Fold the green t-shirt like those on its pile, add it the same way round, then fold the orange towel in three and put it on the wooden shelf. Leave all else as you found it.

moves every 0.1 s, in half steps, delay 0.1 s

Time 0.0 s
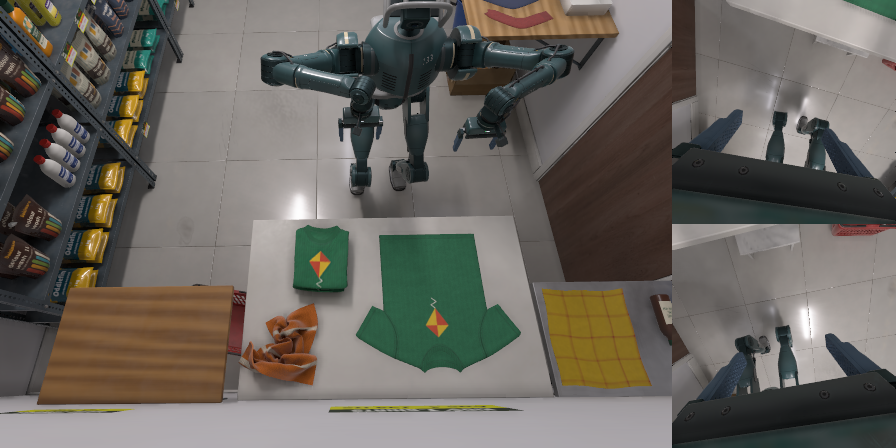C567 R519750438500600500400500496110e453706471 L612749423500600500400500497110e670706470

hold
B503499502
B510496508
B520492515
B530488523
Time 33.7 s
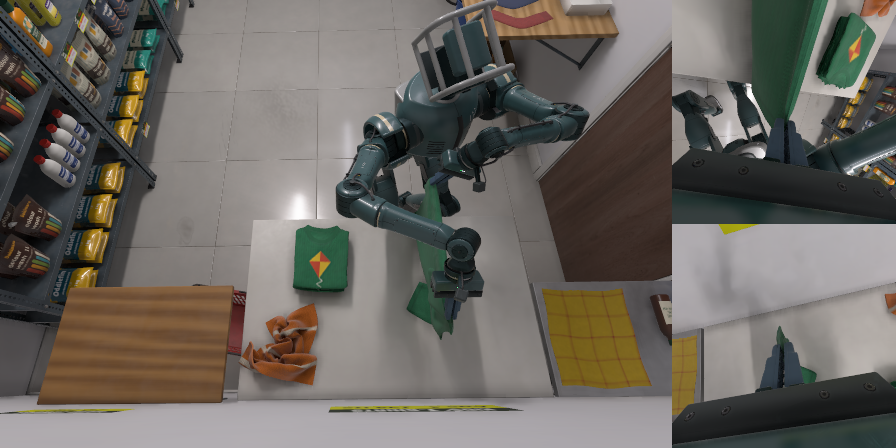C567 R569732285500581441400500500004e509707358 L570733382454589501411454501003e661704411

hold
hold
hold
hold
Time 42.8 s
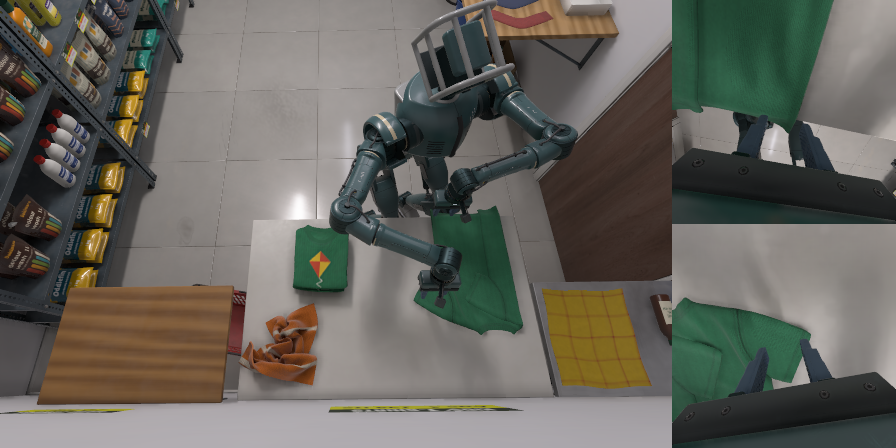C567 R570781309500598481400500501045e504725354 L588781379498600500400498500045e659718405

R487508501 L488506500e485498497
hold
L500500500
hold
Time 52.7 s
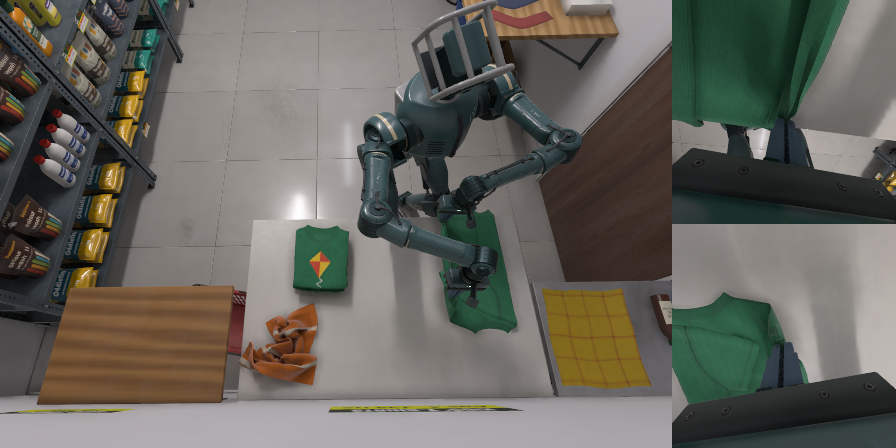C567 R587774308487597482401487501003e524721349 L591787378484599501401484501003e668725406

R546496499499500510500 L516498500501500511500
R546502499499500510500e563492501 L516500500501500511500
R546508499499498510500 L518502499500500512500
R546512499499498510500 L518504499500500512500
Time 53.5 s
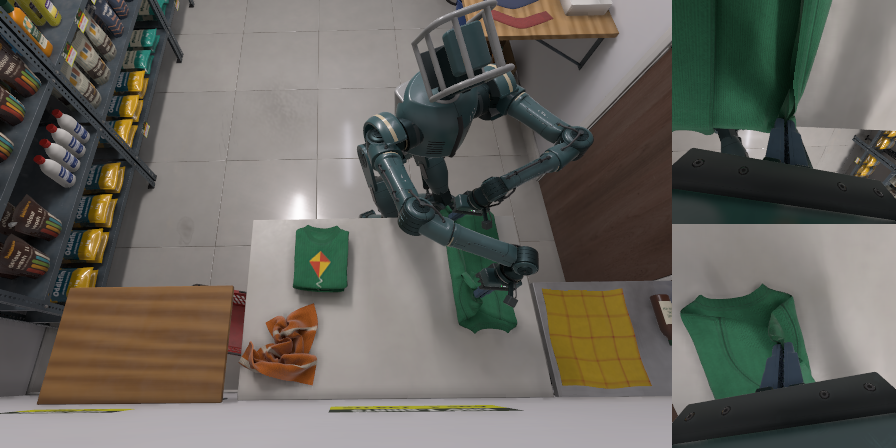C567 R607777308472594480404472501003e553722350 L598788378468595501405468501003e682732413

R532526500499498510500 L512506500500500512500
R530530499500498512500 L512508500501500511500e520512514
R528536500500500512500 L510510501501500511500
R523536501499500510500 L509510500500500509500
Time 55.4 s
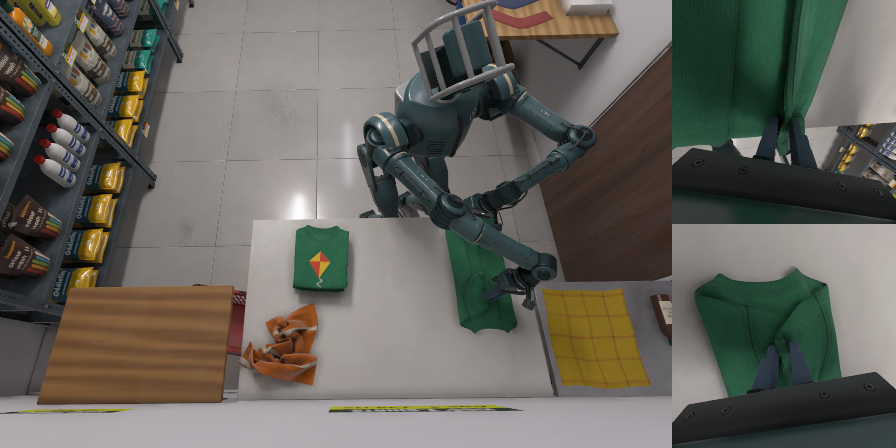C567 R619790308458589480410457501021e579735359 L604791378455589501411455501022e691739420

R507496501 L507496501
R507496501 L507496501
R507494501 L507498501498498501500
R507494501 L507498501
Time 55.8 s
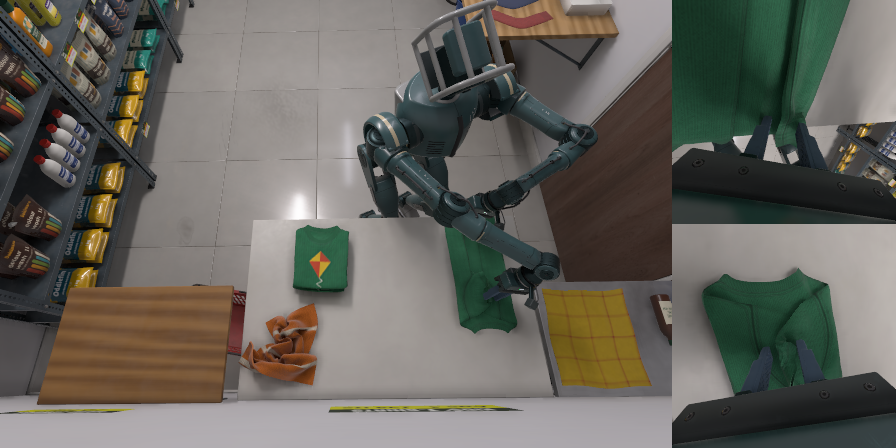C567 R620789308458589480410457501034e581735361 L605790378454589501411454501035e692739421

L504498500
hold
hold
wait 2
R512500498498500497500 L511500499
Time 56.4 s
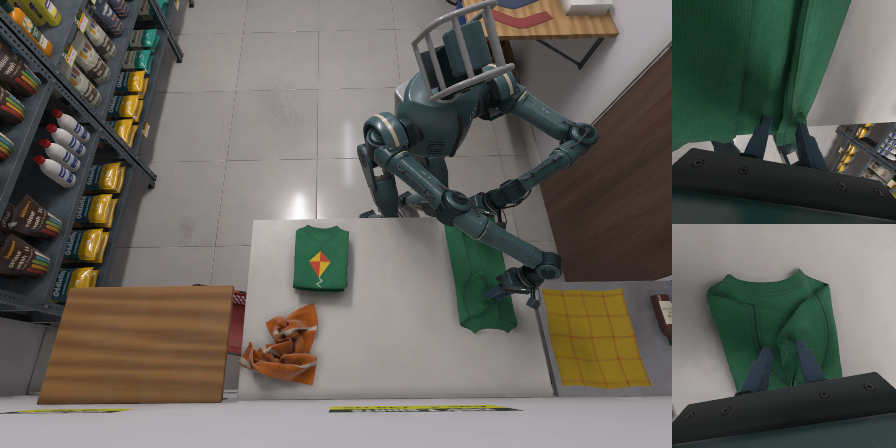C567 R621789308458589480410457501034e583735362 L606790378454589500411454500035e693739422

R524498498496498493500 L522498499
R537494500496498489500 L534494499
R538486499495498487500 L539488501501502497500
R533474502496498484500 L540472498501502493500
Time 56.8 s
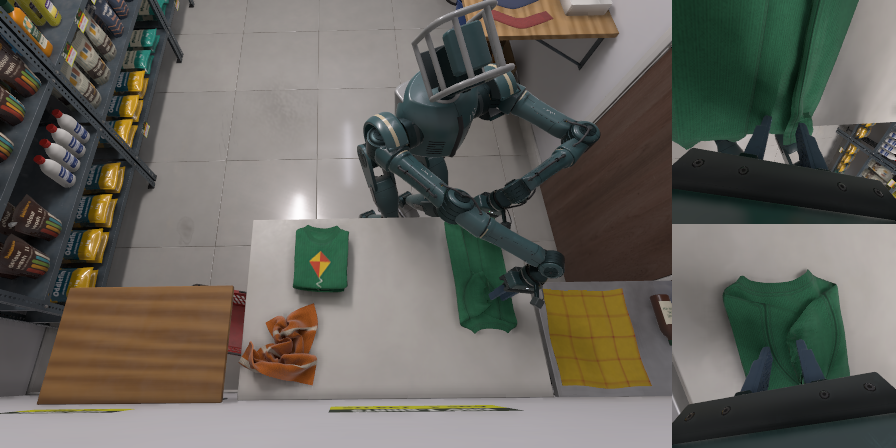C567 R626788308463590478407462501034e586736365 L610790378454589500411454500035e695739424

R524460502498500480500 L539458496500500488500
R515450505500502479500 L536448495499502487500
R509448508501504481500 L535446494498506488500e502460508
R501452511502514483500 L539450492496514489500e499462505
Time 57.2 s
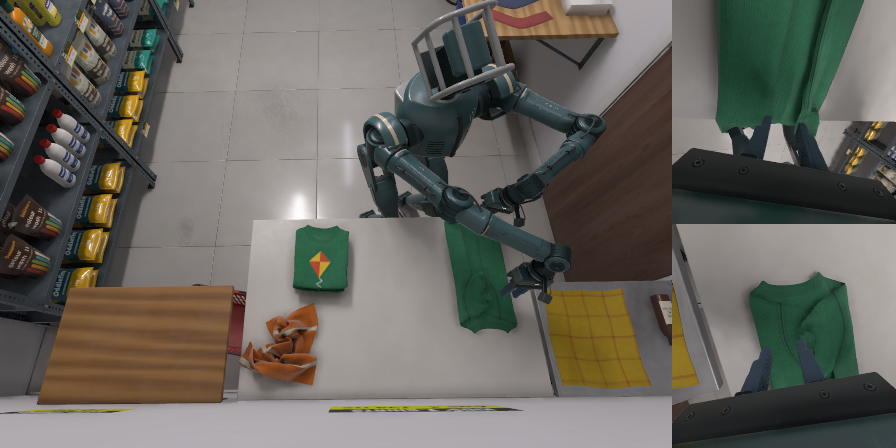C567 R631780309475594476403475501034e581729362 L619781377461592500408461501035e697733427

R494456510503522485500 L543454487493524488500
R491460512505524488500 L545458481491528489500
R487462514506526487500 L545460479493530488500
R486466515505526485500 L547462478493530488500
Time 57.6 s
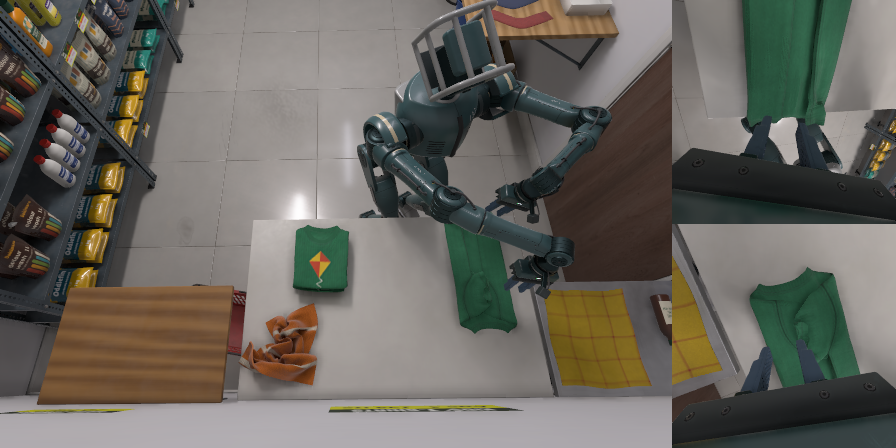C567 R631770311484597481402486514034e575722359 L628771374469595501406470518035e697727428

R483468514504526486500 L546464476491528489500
R485472518505526488500 L545470474491528489500
R488476519505526488500 L542474476491528489500
R488482519506526487500 L537480476492528491500
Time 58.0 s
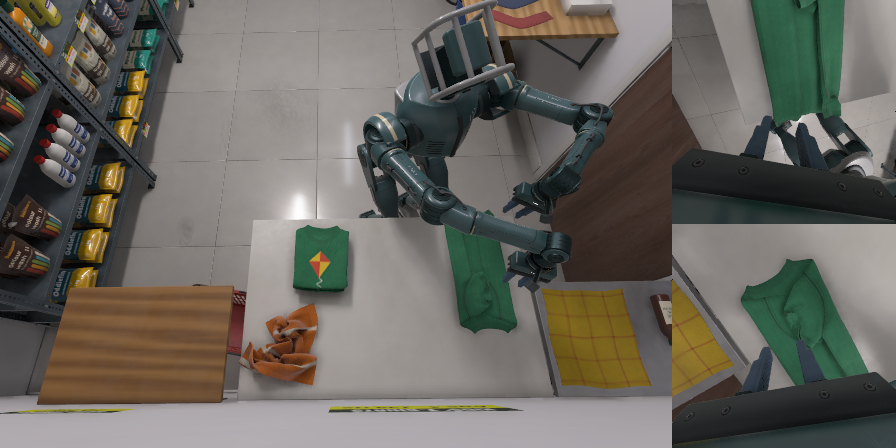C567 R627763315490599487406495534034e566718356 L639763369478598501411479540035e696723428

R490486519507526489500 L534484478492526493500
R491488521508528491500 L533488481491526496500
R492488523508530491500 L533490481492526498500
R491490524510530490500 L531490482492524498500e501496502
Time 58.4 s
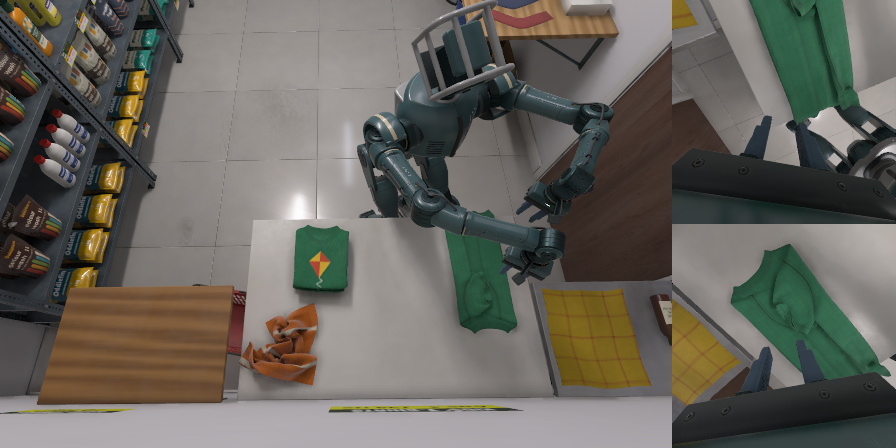C567 R625759319497600493415501552034e559716354 L647759365483599499420487559035e695722427

R492490526510528490500 L529490481492524498500e499490503
R493490527510528490500 L529490481492524498500e500498500
R494492529508530491500 L527492482492524498500e499500498
R494494529509530492500 L524494482492524498500
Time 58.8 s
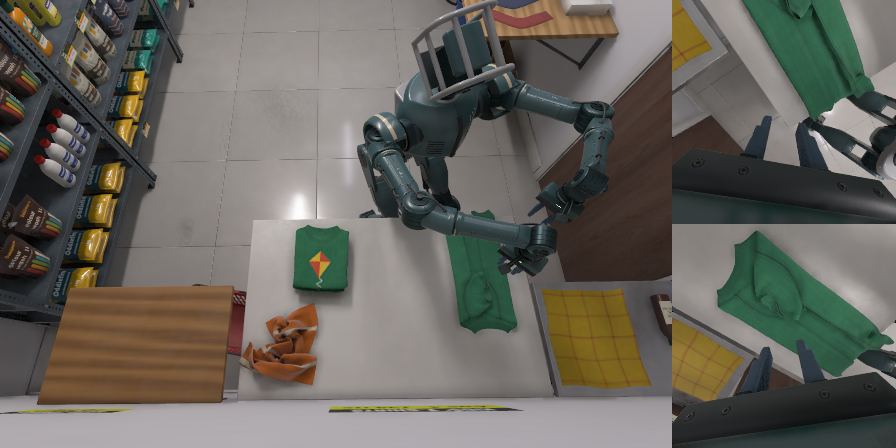C567 R623757325504600501429503570034e552715352 L654756361484599496433492574035e695721428

R494494531511528491500 L522494483492524498500
R495496528508526491500 L519498485495522499500
R494498526508522493500e469494499 L515498487495520499500
R497500520506516494500 L510498490495514499500
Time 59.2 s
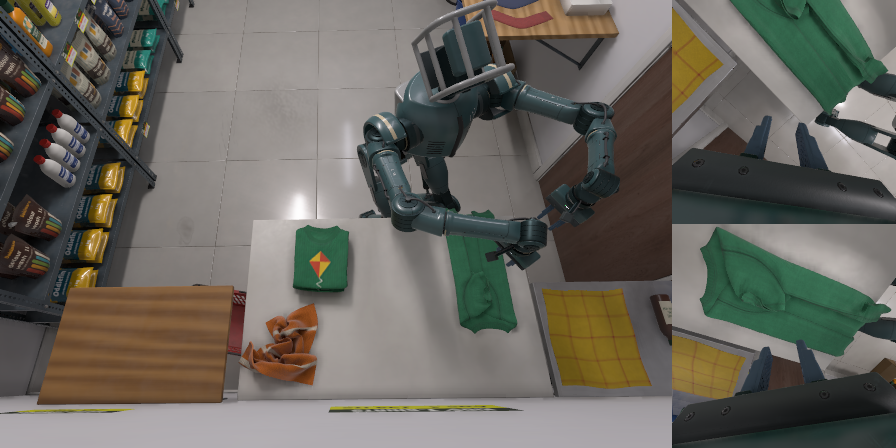C567 R621756332512599506446501584034e545716351 L659755357485599493447498585035e695722427

R498500513504512495500 L508500493497510499500
R499500505
R499500503
hold
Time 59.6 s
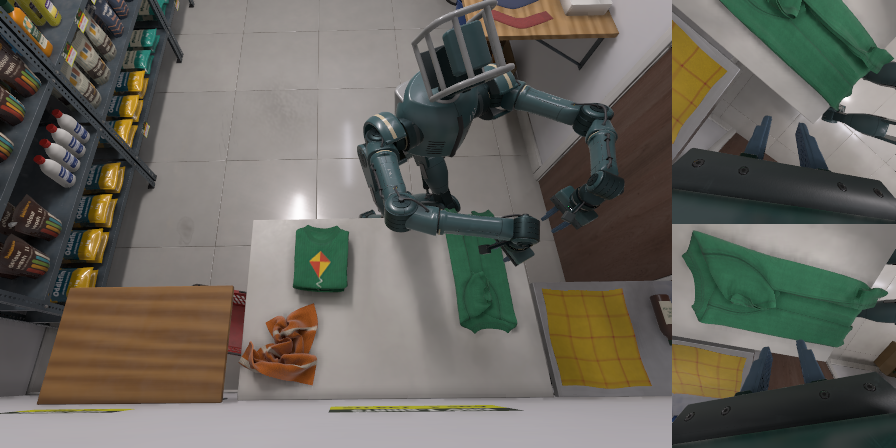C567 R621756335516598508454500589034e541715350 L660755355485599492455500589035e695722427

hold
hold
R501500502
R504500507503500498500
R509500511509500495500
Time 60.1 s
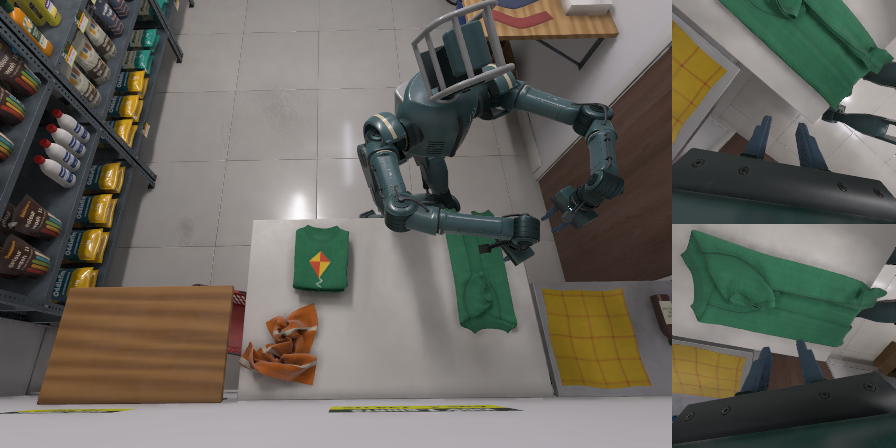C567 R621755335516598508454500589034e541715350 L660755355485599492454500589035e695722427

R513502518511498491500
R517502525514498488500e495502499
R521498532517498486500e495502499
R524494539521496484500e496506498
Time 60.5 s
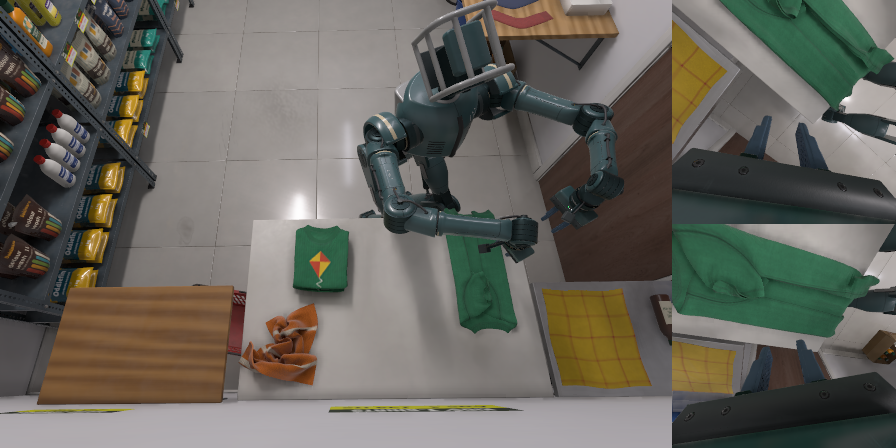C567 R624756340523596518453495588034e541716350 L660755355485599492454500589035e695722427

R527492544524498482500e495512496
R529486548529498479500e494510497
R531480551533500477500e494510497
R535474554536502475500e493514495
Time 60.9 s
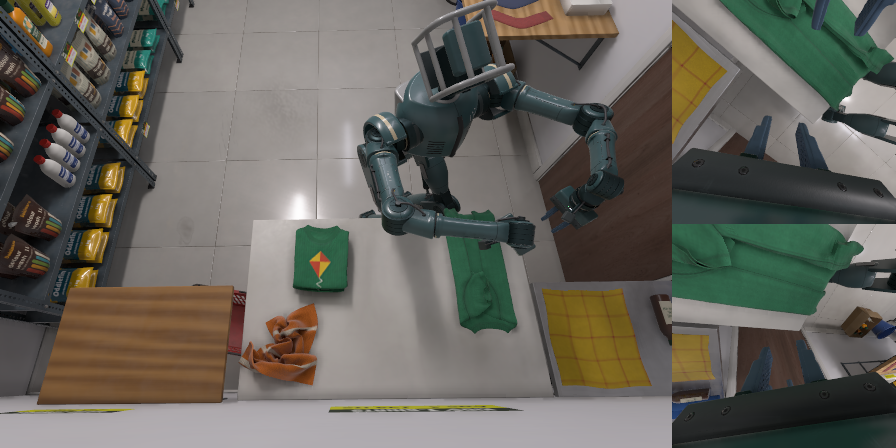C567 R630753350535586537450484585034e540718349 L660755355485599492454500589035e695722427

R535464554538502474500e493516495
R534454552541504472500e493516495
R533446546546508472500e488518495
R532438539549510472500e486518496
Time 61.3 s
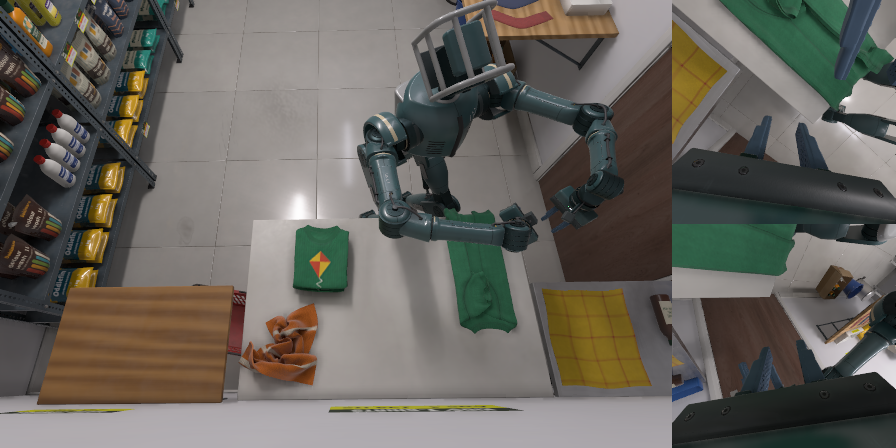C567 R637744362552562559447469579034e538721348 L660755355485599492454500589035e695722427

R529430532551512473500e486520496
R527426519554516474500e484524496
R524420505560518475500e482524496
R520420491562520479500e485522497
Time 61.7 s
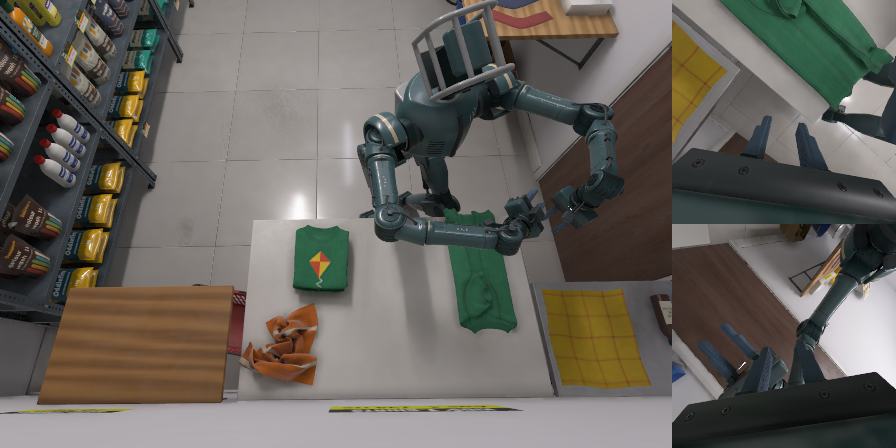C567 R644728368567524570447449568034e535725347 L660755355485599492454500589035e695722427

R518422476564524482500e486524496
R515428462566526486500e485520497
R511438446567526489500e483522498
R509450431573526495500e483526498
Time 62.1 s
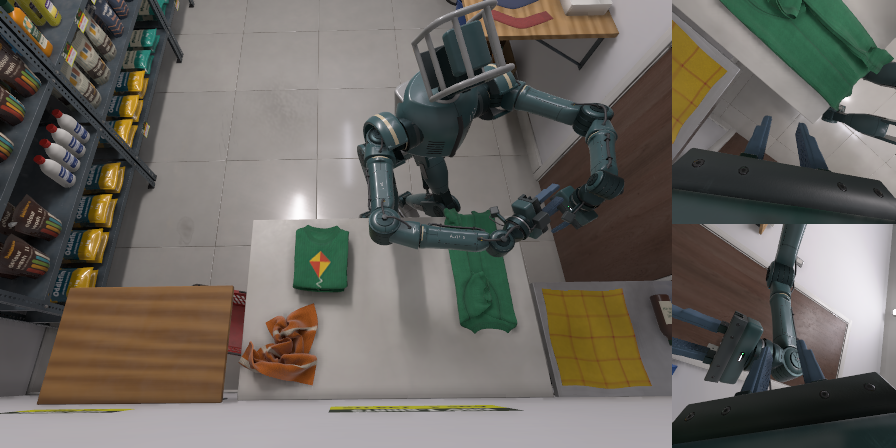C567 R647712362580483558451426546034e532729347 L660755355485599492454500589035e695722427

R510464421577526502500e486520499
R510482412585526512500e484518500
R510500409595524522500e484524500
R509516419601520528500e482520501
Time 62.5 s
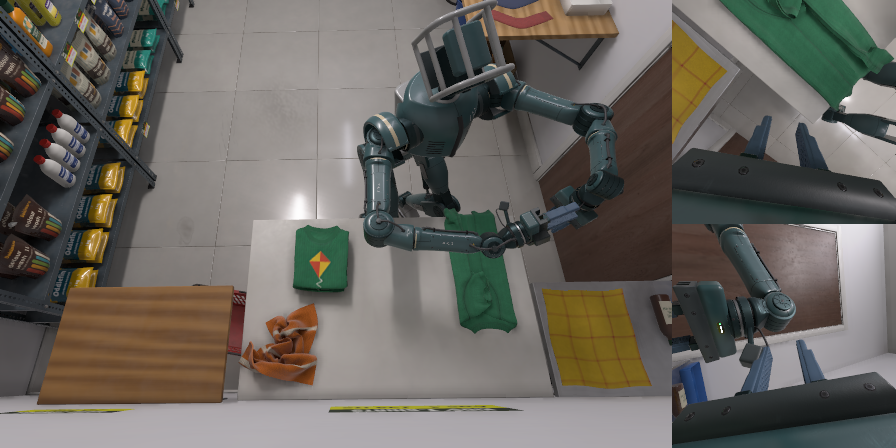C567 R650706343590463522462408501034e528734347 L660755355485599492454500589035e695722427

R507528439600514530500e485508502
R503536457596510531500
R498538469593510530500e496504500
R495540475590514529500e494494501
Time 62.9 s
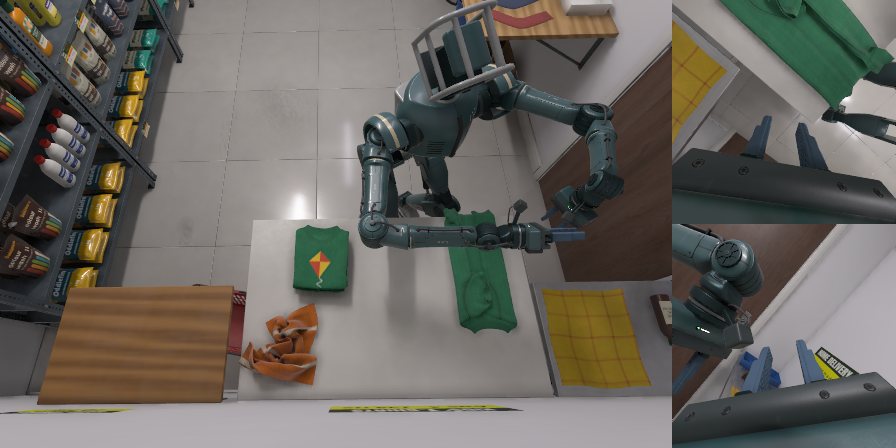C567 R652712331598483491481424438034e525736347 L660755355485599492454500589035e695722427

R491548480585518528500e498490501
R486556480581522530500
R480562481575524531500
R475568484570528534500
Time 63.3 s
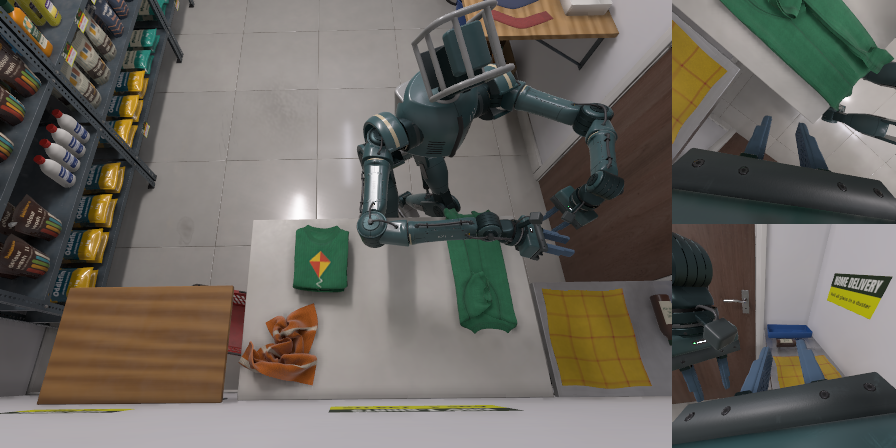C567 R649723327596517476482472406034e525735347 L660755355485599492454500589035e695722427

R469578486567532538500
R465580490561532539500e510476501
R457578492555532540500e513470502
R450572496550532543500e515468503
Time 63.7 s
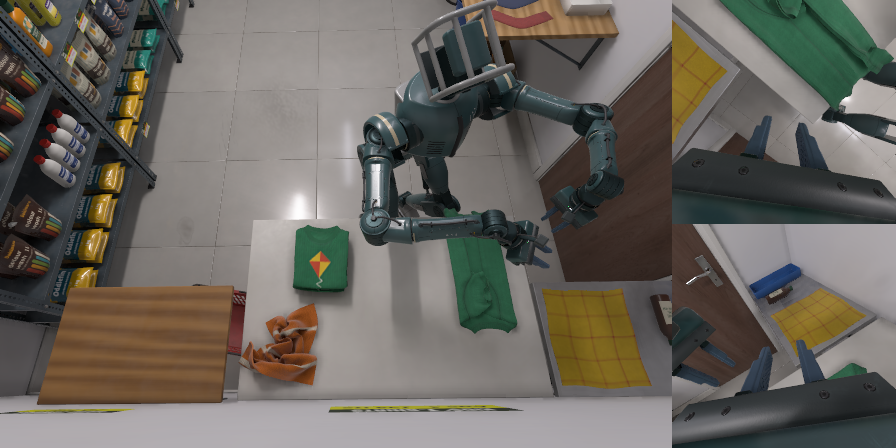C567 R642740324579555473461511408034e527731347 L660755355485599492454500589035e695722427

R445566501545532543500e515474503
R444556507542530541500e520474503
R442544508536528539500e516472504
R443532509532524537500e515472505
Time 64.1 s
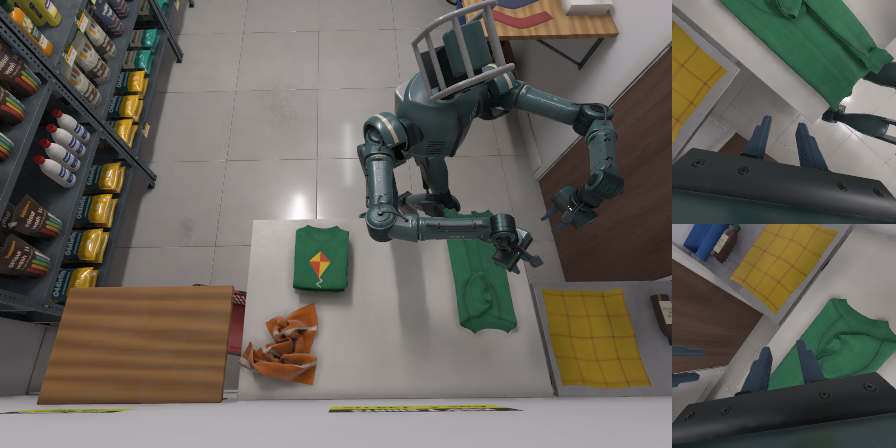C567 R630754324550584481436522427034e530725348 L660755355485599492454500589035e695722427

R445522513529522534500e516476504
R448514514525520532500e512480505
R457508513520518528500e512480505
R461504513517516522500e509482504
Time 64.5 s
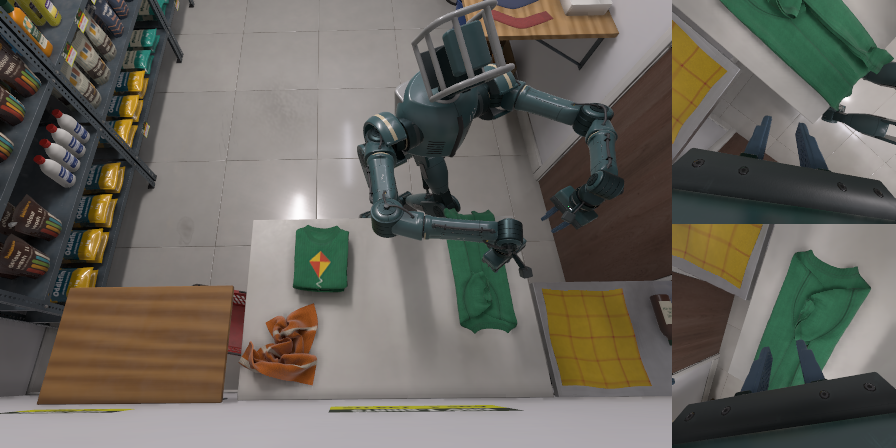C567 R618758327525597494420517443034e533720349 L660755355485599492454500589035e695722427

R466500510514514520500e507484505
R473498509512510516500e509488504
R479496507510508513500e506490503
R485498506507506508500
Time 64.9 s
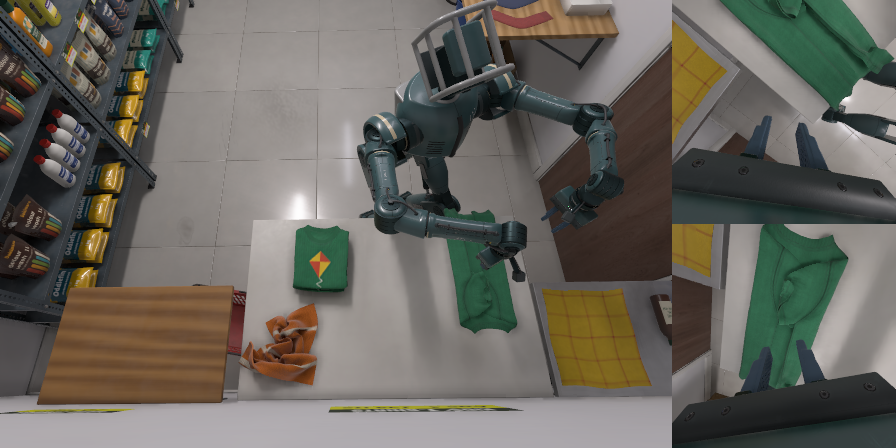C567 R611758329511599502413511453034e534716350 L660755355485599492454500589035e695722427

R492500502503502505500
hold
R500500500500500500500
hold
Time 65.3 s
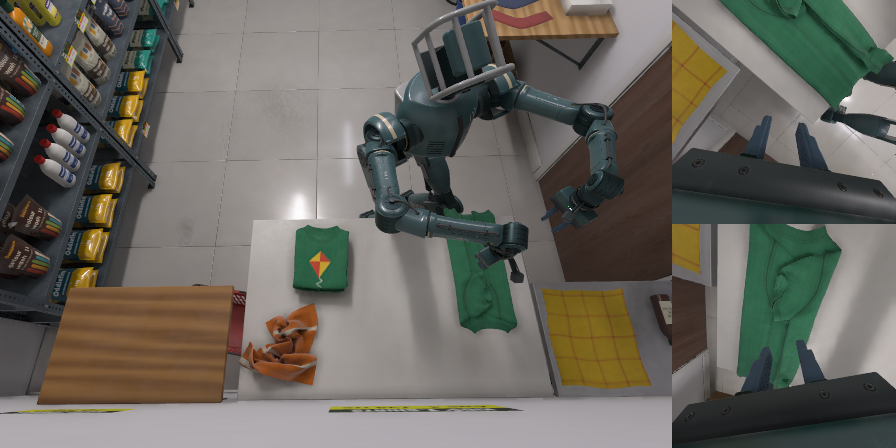C567 R609758329508600504411509454034e535716350 L660755355485599492454500589035e695722427

hold
B500500499
B503503492
B509509479
B515516464
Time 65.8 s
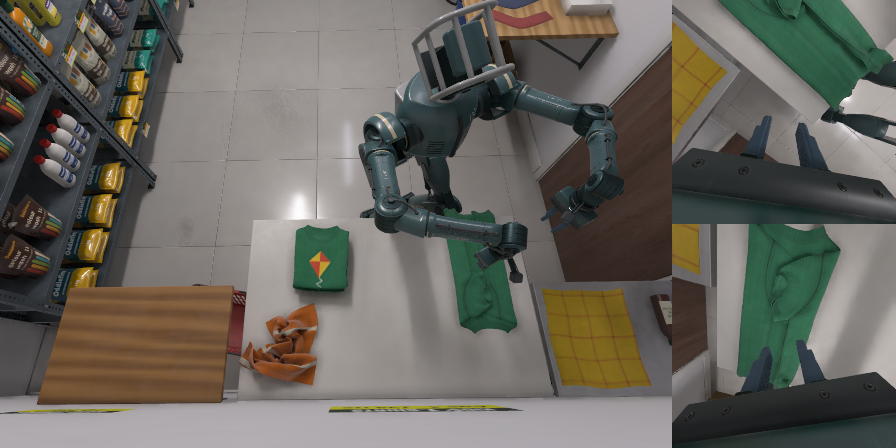C567 R609758329508600504411509455034e534716350 L660755355485599492455500589035e695722426

B520521451
B524525441
B528528434
B529529430
